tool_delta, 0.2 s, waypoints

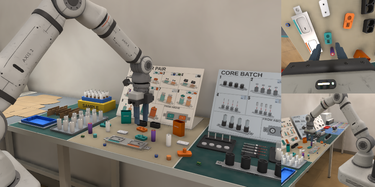R 4 323 977, 0 100 0, 63 0 78, 43. Base. Camera 1208, 0 21 98, 100 0 0

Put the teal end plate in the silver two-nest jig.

R500500522500500499500
